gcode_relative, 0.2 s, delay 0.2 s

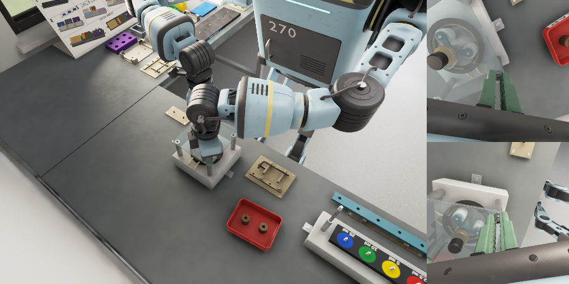R 432 -130 138, 0 0 -100, -92 -39 0, 8. L 554 -11 138, 1 0 -100, 65 76 0, 9. Base. Camera 872 272 781, -46 -38 -80, -60 80 -3

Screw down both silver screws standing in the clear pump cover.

T1 G91 G1 X0.0 Y0.0 Z0.0 A0.0 B0.0 C-0.2 S23.4
T2 G91 G1 X0.0 Y0.0 Z0.0 A0.0 B-0.1 C0.3 S23.6
